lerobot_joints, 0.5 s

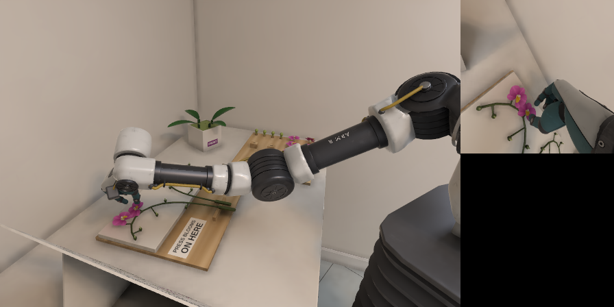R joints 49 31 53 -6 -81 13, 533 -603 880, -34 -18 -92, 74 -65 -15, 10, tips 15 29 124, 16 64 125, 6 43 74, -10 40 66, -22 39 60. Torso joints 306. Base. Camera 592 32 1333, -46 -76 -46, -86 51 2
{"j1.pos": 49.5, "j2.pos": 31.0, "j3.pos": 53.2, "j4.pos": -6.1, "j5.pos": -81.3, "j6.pos": 13.4, "grip.pos": 10, "thumb_x.pos": 15.2, "thumb_y.pos": 29.0, "thumb_z.pos": 123.6, "index_x.pos": 15.8, "index_y.pos": 64.3, "index_z.pos": 124.8, "middle_x.pos": 6.1, "middle_y.pos": 43.2, "middle_z.pos": 73.9, "ring_x.pos": -9.8, "ring_y.pos": 40.3, "ring_z.pos": 65.6, "little_x.pos": -21.6, "little_y.pos": 39.0, "little_z.pos": 59.5, "t1.pos": 305.5, "forward.pos": 0.0, "left.pos": 0.0, "turn_left.pos": 0.0}

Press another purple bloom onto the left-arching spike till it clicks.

{"j1.pos": 50.5, "j2.pos": 28.6, "j3.pos": 50.9, "j4.pos": -12.0, "j5.pos": -80.9, "j6.pos": 12.1, "grip.pos": 13, "thumb_x.pos": 15.0, "thumb_y.pos": 27.1, "thumb_z.pos": 124.0, "index_x.pos": 15.4, "index_y.pos": 66.5, "index_z.pos": 125.1, "middle_x.pos": 5.9, "middle_y.pos": 43.2, "middle_z.pos": 74.8, "ring_x.pos": -9.7, "ring_y.pos": 39.9, "ring_z.pos": 66.2, "little_x.pos": -21.5, "little_y.pos": 39.0, "little_z.pos": 60.2, "t1.pos": 305.5, "forward.pos": 0.0, "left.pos": 0.0, "turn_left.pos": 0.0}
